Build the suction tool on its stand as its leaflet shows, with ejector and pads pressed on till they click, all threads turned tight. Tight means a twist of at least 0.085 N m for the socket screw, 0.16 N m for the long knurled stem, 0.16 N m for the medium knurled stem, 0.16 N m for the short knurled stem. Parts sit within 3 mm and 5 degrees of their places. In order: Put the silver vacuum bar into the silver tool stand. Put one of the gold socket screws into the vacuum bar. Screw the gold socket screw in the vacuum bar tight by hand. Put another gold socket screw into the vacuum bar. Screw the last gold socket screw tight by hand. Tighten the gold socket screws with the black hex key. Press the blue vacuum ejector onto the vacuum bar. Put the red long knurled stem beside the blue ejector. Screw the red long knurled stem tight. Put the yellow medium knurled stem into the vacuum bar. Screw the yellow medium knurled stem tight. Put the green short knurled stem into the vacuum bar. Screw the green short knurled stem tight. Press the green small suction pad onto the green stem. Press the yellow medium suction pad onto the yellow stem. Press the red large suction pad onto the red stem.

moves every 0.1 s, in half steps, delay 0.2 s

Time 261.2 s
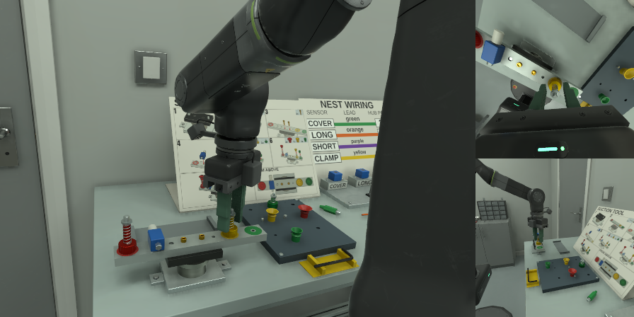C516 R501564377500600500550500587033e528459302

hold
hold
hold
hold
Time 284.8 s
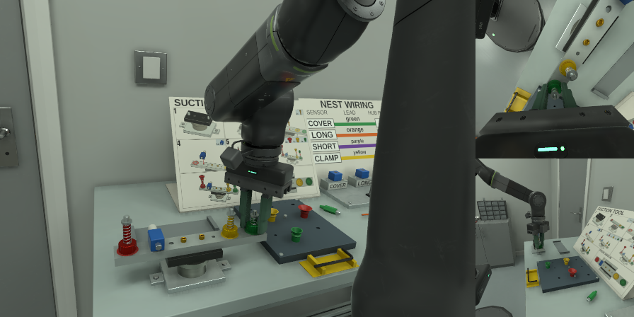C516 R512570382500600500419500559025e529460306

R500500500500622500500
R500500500500622500500
R500500500500622500500
R500500500500620500500
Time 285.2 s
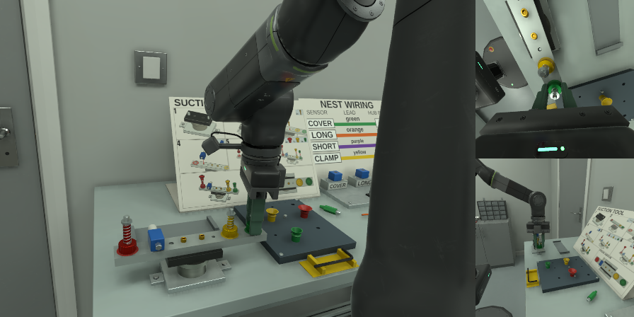C516 R512570382500600500495500600025e529460306

R500500500500612500500
R500498500500572500500
R500498500500528500500
hold
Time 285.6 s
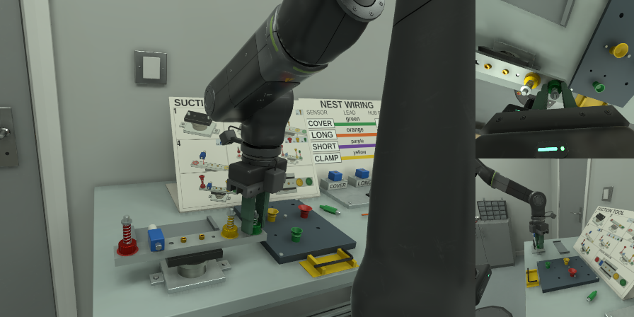C516 R512570382500600500573500568025e529460306

hold
R500498500500480500510
R500498500500458500508
R500498500500434500500
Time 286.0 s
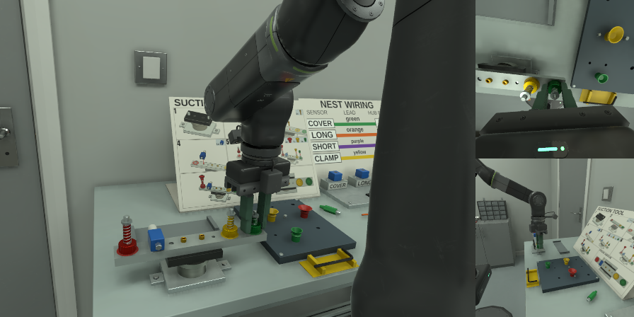C516 R512570382500600500581500558025e529460306

R501498498500414500500
R500500497500400500500
R500500497500392500500
R501500498500390500500
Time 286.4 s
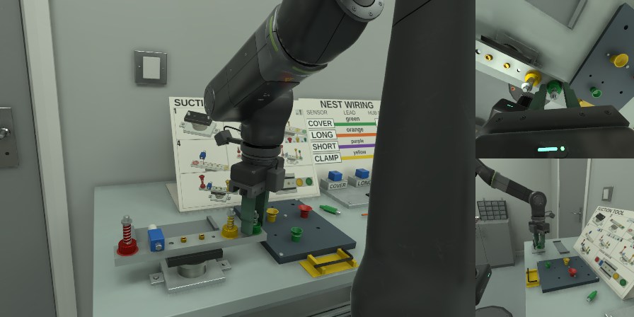C516 R512570382500600500548500588033e529460306

R501500498500388500500
R501498498500388500500
R500498497500388500500
R501498498500388500500
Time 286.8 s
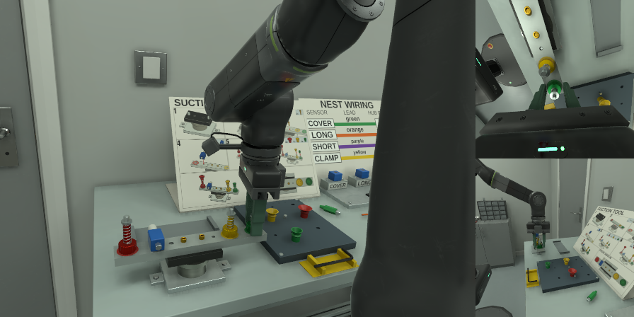C516 R512570382500600500470500595033e529460306

R501500498500388500500
R501500498500388500500
R501500498500388500500
R501500498501388498500
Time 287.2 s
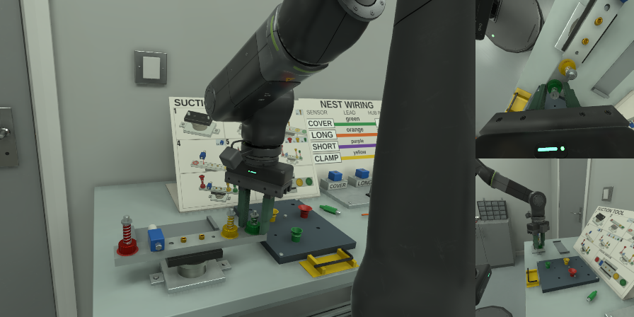C516 R512570382500600500409500542033e529460306

R501498498501388498500
R500498497500388500500
R501498498500388500500
R500500500500388500500
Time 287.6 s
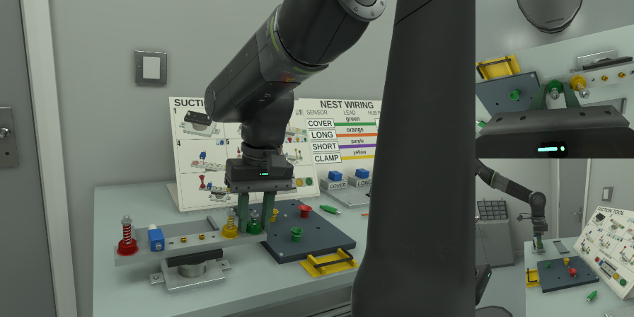C516 R512570382500600501408500461033e529460306

R500500500500388500500
R500500500500390500500
R501498498501396498500
R501498498501434498500
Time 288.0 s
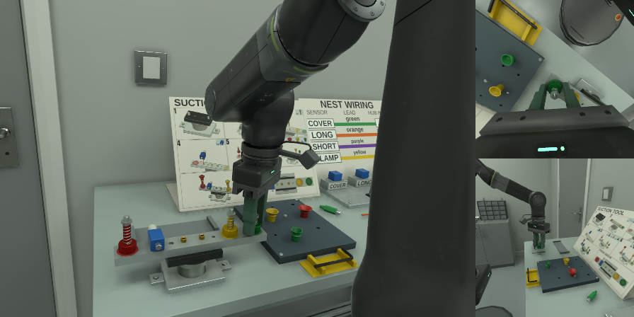C516 R512570382500600500466500406033e529460306

R501498498500476500500
hold
hold
R500500497500520500467
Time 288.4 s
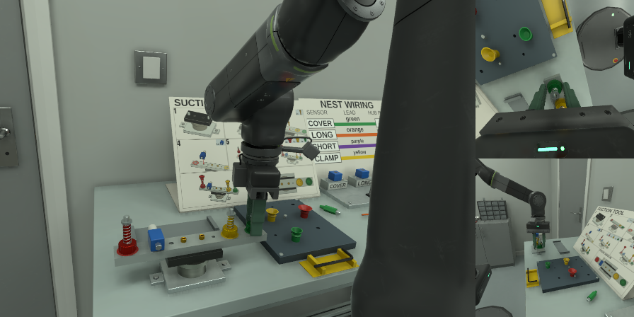C516 R512570382500600500515500401033e529460306

R500500497500542500500
R500500500500564500500
R500498500500582500500
R501498498500598500500
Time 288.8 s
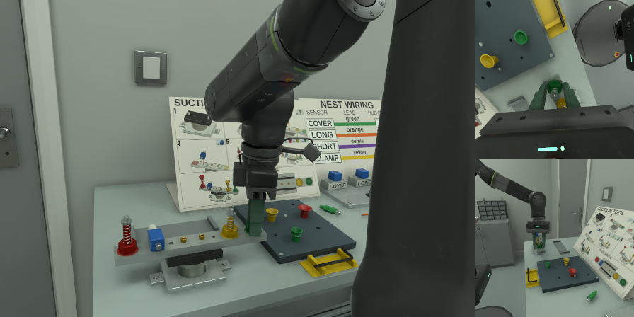C516 R512570382500600500501500400033e529460306

R501498498500606500500
R500498500500610500500
R500498500500610500500
R500498500500610500500
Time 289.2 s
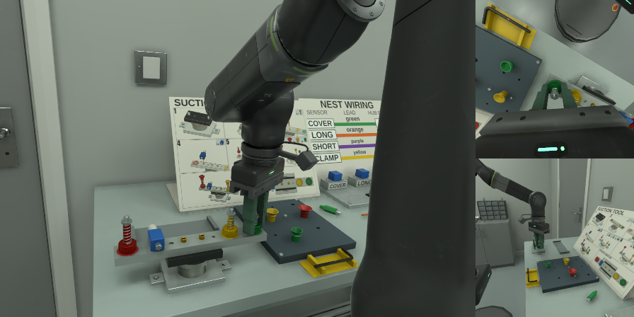C516 R512570382500600500437500422025e529460306

R500498500500610500500
R500498500500610500500
R500498500500610500500
R500498500500610500500
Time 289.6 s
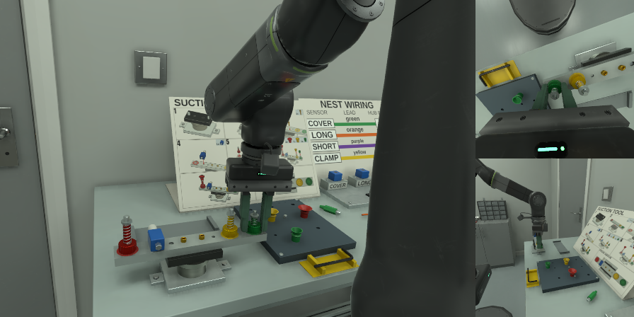C516 R512570382500600500400500492025e529460306

R500498500500610500500
R500498500500612500500
R498498499500614500500
R498498499502614501500
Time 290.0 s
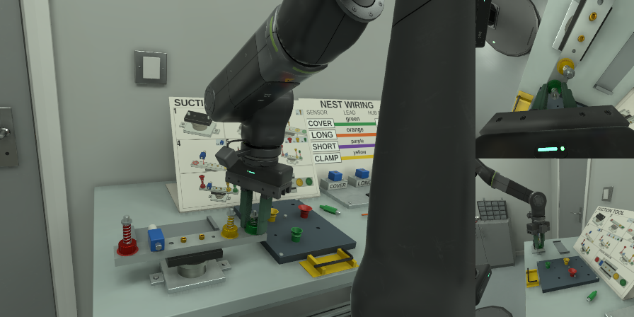C516 R512570382500600500425500566026e529460307

R500500500503614500500
R500500500500612500500
R500500500500606500500
R500500500500568500500
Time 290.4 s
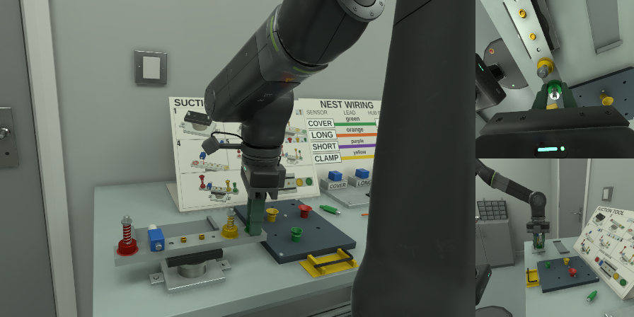C516 R512570382500600500497500600026e529460306

hold
hold
R501500498500504500500
hold
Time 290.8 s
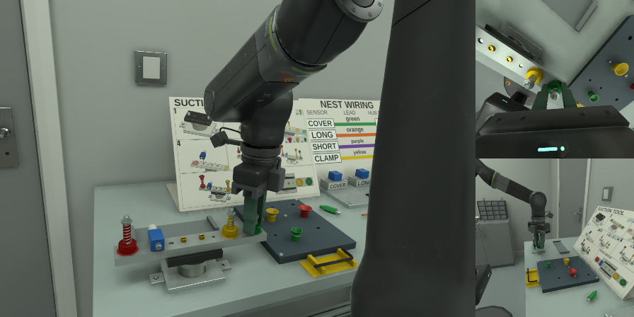C516 R512570382500600500544500590026e529460307

hold
R501500498500510500500
R501500498500520500500
R500500500500524500500
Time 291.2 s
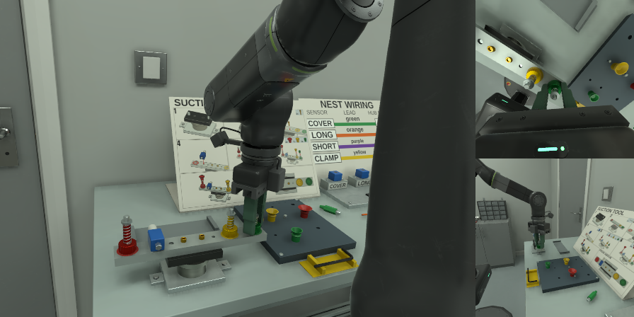C516 R512570382500600500545500589025e529460307

R500500500500522500500
R500500500500514500500
hold
hold
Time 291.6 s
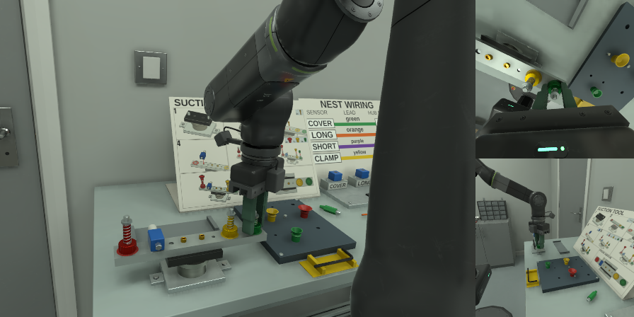C516 R512570382500600500557500582025e529460307

R501498498500502500510
R501498498500502500508
hold
hold
hold
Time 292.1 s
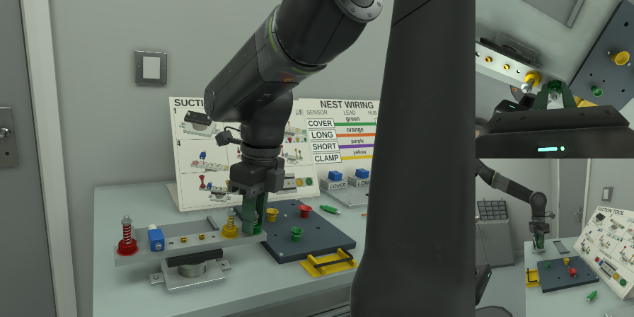C516 R512570382500600500558500581029e529460307

hold
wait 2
R500478500
R500458500
R500448497
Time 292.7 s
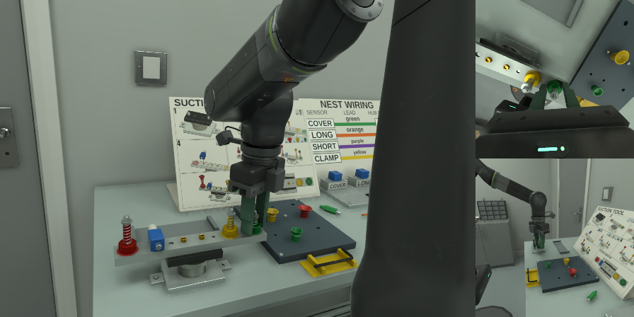C516 R512569382500600499559500581033e529460307

R501452496
R501468498
hold
hold
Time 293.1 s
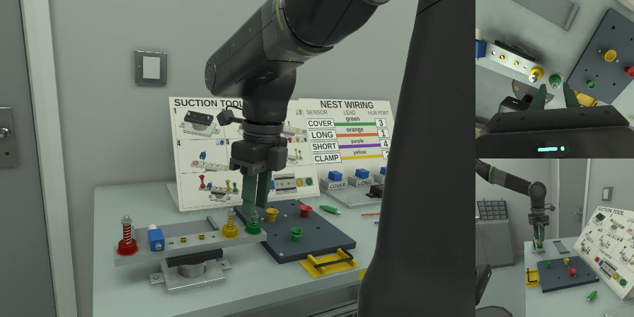C516 R512559382500600500559500581033e531459302

hold
R519486511502500501506
R542478528
R566496544
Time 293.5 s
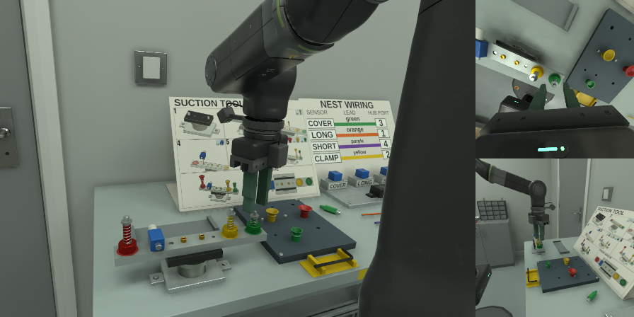C516 R513559382500600500559500581033e531459302

R579526552
R582552552
R571562546
R549560532
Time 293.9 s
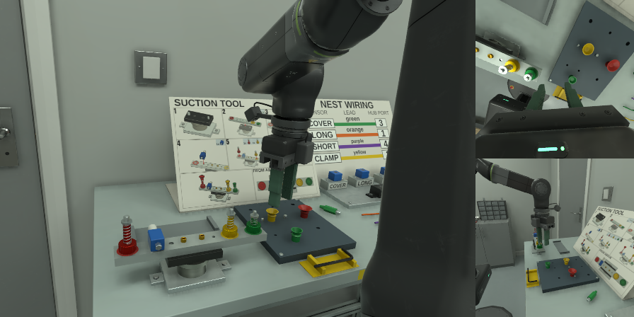C516 R527560392499600500559501581039e533460307

R527548518
R510528504501500498500
hold
hold
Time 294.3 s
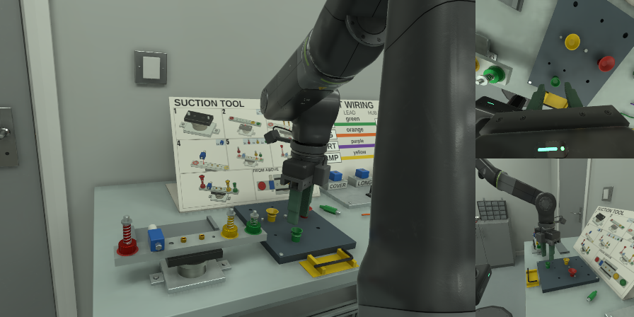C516 R536572398499600500559501581039e534464319

hold
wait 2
R500516500
R500534500
R501540498
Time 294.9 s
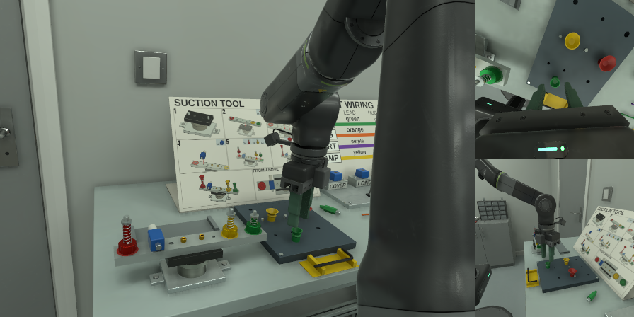C516 R536572398500600500559500581039e534464319

R501530498
R501516498
hold
hold
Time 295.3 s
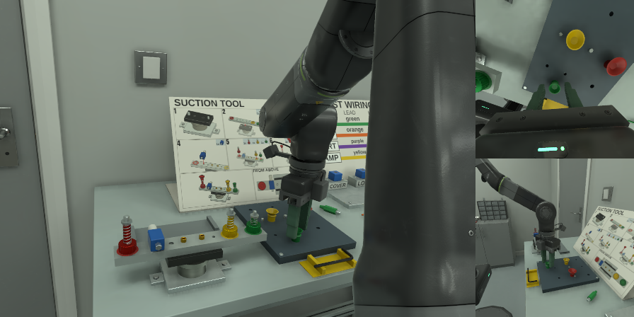C516 R536580398500600500559500581039e534466324

hold
R498498499500500500461
hold
hold
hold
